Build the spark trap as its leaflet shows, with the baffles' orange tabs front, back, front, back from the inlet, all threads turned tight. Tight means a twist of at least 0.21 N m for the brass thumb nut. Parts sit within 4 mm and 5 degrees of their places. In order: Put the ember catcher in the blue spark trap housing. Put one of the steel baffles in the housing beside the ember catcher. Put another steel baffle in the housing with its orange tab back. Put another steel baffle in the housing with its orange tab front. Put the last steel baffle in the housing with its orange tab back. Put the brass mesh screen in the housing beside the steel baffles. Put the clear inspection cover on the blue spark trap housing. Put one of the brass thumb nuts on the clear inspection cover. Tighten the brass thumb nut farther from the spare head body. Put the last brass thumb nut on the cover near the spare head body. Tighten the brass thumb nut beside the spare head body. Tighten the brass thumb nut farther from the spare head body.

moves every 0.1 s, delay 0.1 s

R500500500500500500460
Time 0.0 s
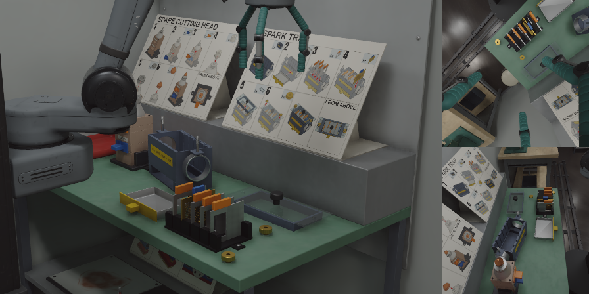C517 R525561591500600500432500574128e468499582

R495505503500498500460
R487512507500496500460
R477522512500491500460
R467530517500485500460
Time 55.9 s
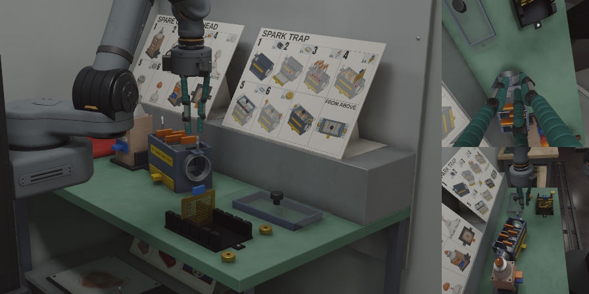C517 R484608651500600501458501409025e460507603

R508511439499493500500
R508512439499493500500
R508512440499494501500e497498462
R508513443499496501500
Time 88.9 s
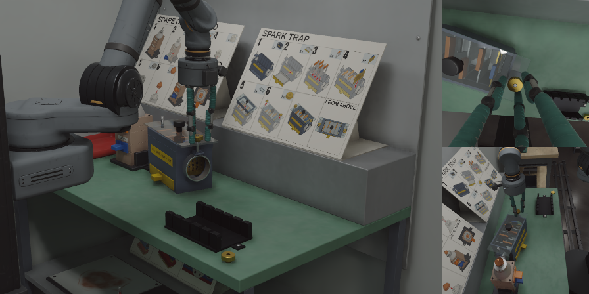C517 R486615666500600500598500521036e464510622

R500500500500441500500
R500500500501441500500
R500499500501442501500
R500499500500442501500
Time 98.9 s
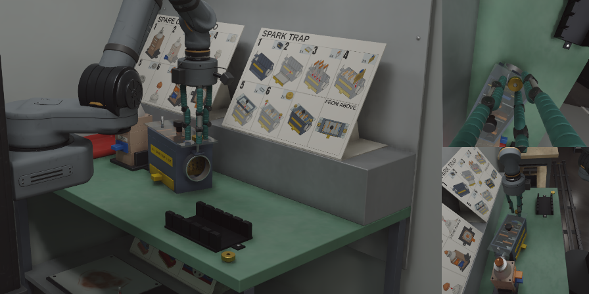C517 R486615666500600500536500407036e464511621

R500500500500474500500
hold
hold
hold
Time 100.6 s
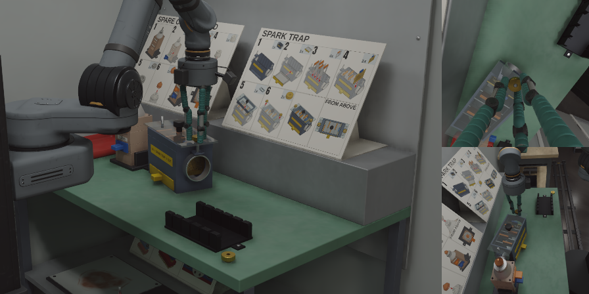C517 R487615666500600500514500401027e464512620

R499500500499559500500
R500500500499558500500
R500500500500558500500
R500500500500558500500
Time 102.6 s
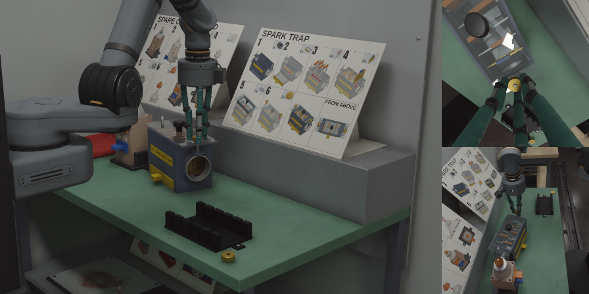C517 R487616666500600501588500548027e464510621

R500500499499558500500
R500500499499556500500
R500500499499550500500
R499500499499535501500
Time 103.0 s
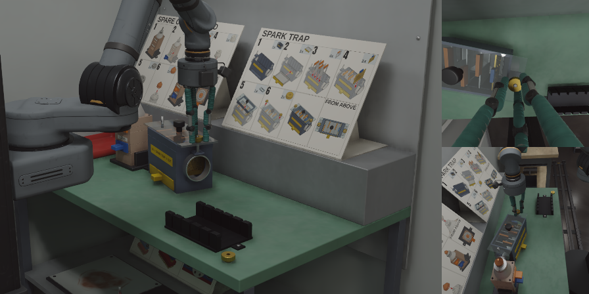C517 R487616666500600501594500467027e464509622

R499500499499516501500
hold
hold
R499500499499500500517
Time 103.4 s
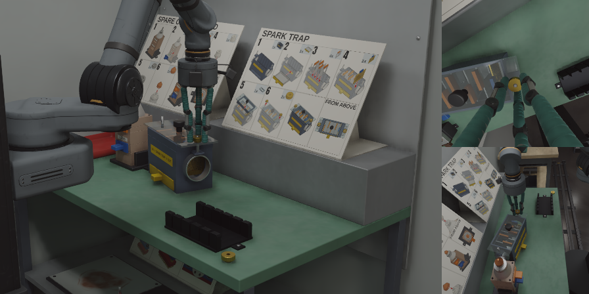C517 R487616666500600501584500446027e464509622

hold
hold
hold
R501500501
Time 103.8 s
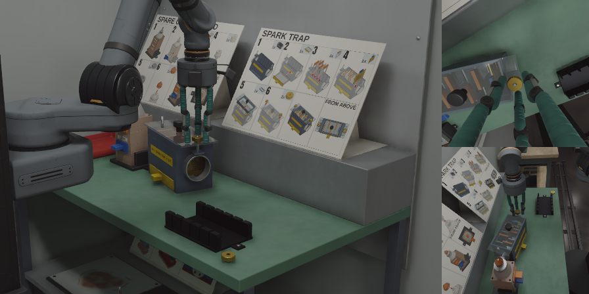C517 R486616666500600500584500446044e464509623

hold
R500498500
R500489500
R500481498
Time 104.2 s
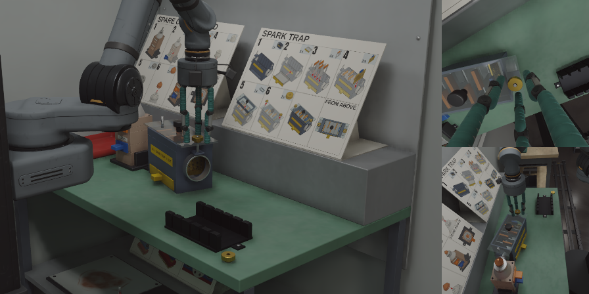C517 R486615666500600500584500446044e463509622

R501480493500499500500
R503485487500498501500
R505493477500497501500e501496478
R507501468500495500500
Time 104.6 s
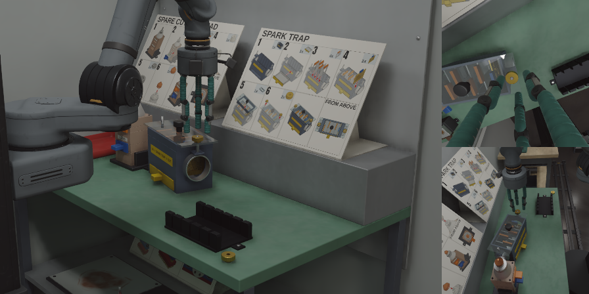C517 R487607662500600500585500448044e462506615

R509509457500487500500
R510515451500479500500
R510517449500473501500
R510516449500469501500
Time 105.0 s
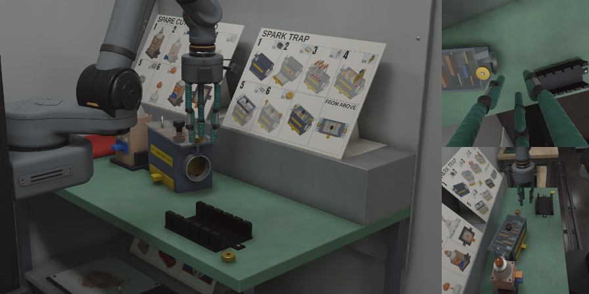C517 R491612643500600500595500469044e464504602

R510516450500467500500
R509516451500465500500
R509515452500464500500
R510515451500464500500
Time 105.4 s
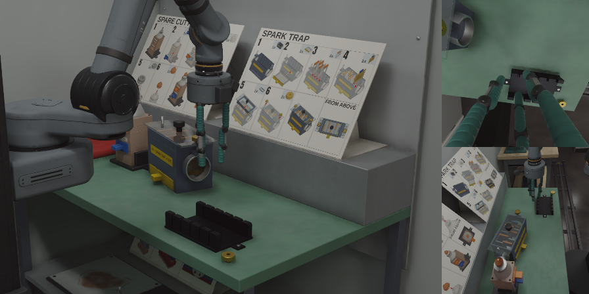C517 R495619622500600501598500519044e466504590

R510515452500464500500
R509515452499465500500
R509516452499465500500
R510516451500466500500
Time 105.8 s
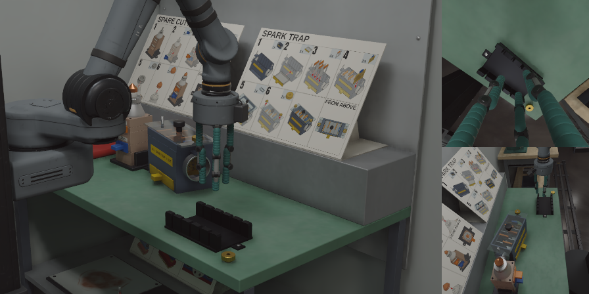C517 R499626601499600500575500566044e470506580

R511517448500468500500
R511517448500472499500
R510518451500479499500e511513470
R509519456500485500500
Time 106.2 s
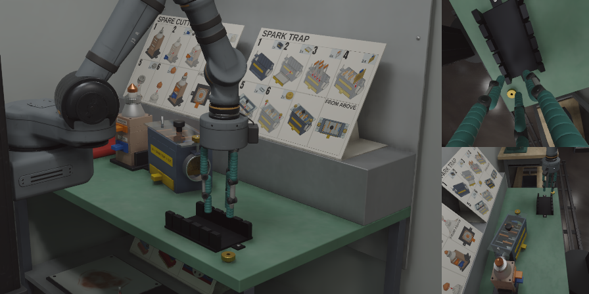C517 R504633579500600500539500592044e475510567

R506518468500492500500
R504515481
R502509492
R501502498499500499500
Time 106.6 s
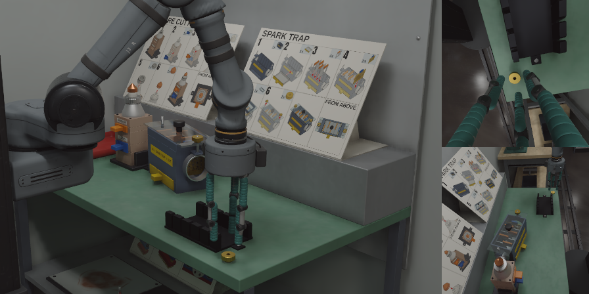C517 R506641566499600501529500596044e480515561

R500499500
hold
R500502501
R500510499
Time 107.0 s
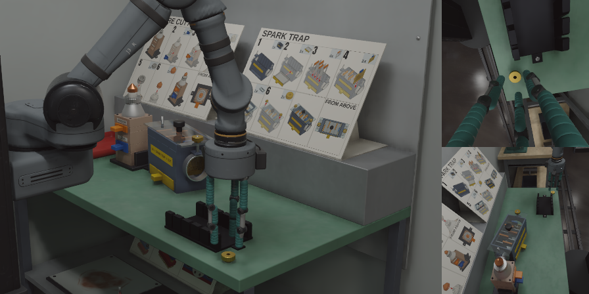C517 R506641566500600500529500596044e480514562

R501519498
R501523498
R501521499
R500512500500500500500
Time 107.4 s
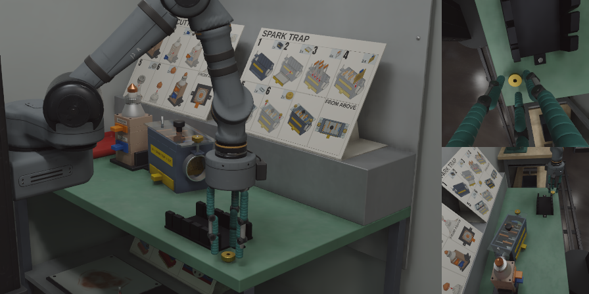C517 R506649566500600500529500596044e486521562

hold
hold
R500500500500500500460
R500500500500500500460
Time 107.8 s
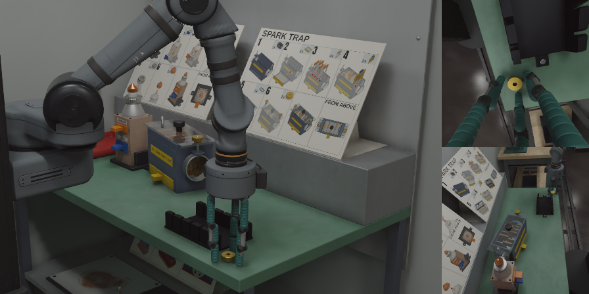C517 R506651566500600500529500596044e487521562

R500500500500500500460
R499500500500500500463
hold
R500500500
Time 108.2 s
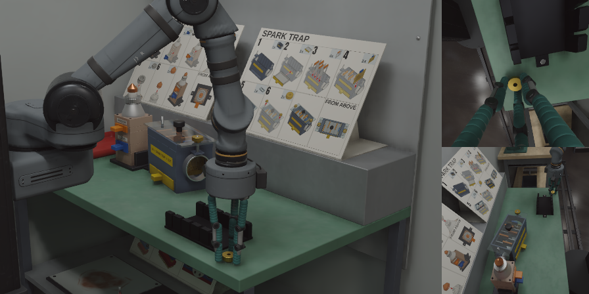C517 R506651566500600500529500596028e486521562

hold
hold
R500498500
R500489502
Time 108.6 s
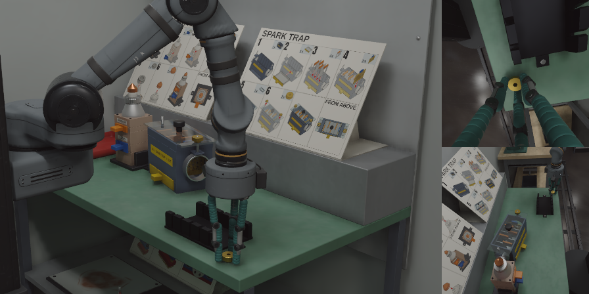C517 R506651566500600500529500596027e486521562

R499479504
R497470509
R495467515
R493467523500499500500
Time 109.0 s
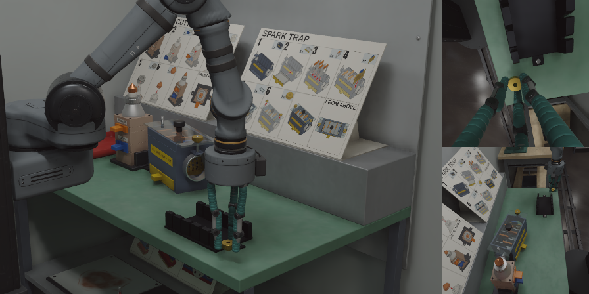C517 R505641568500600500529500596027e478513564

R490469531500497501500
R487471540500492501500
R485474547500487501500
R484479552500483501500
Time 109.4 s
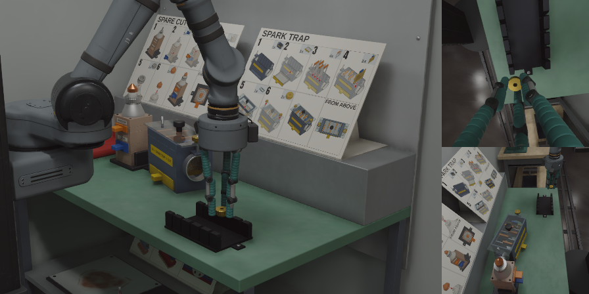C517 R501627583500600500521500598027e468505572

R483483554500481501500
R483485555500480501500
R483487554501478500500
R484489554501477500500
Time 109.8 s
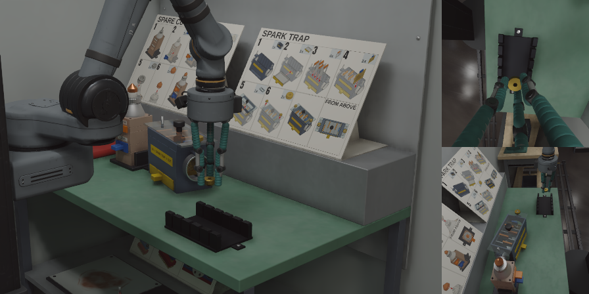C517 R494620606500600499493501600027e462502583

R483489554501476501500e495503525
R484489553500475501500
R484489552501475500500
R484490552501475500500
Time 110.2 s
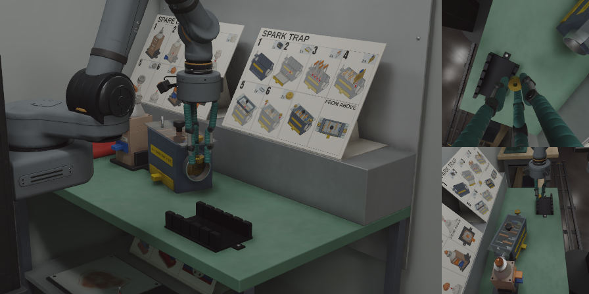C517 R487615630500600499457501590027e460503595

R484490552501475500500
R484489553501475500500
R484489553500475500500
R484489553500475500500
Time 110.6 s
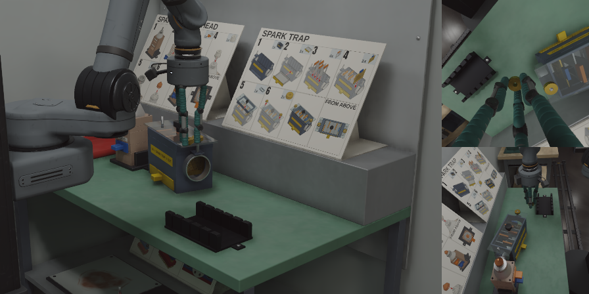C517 R480610652500600500427500568027e458505610

R484490553501476500500
R483490554501477500500
R483489554501478500500
R483489555501480500500
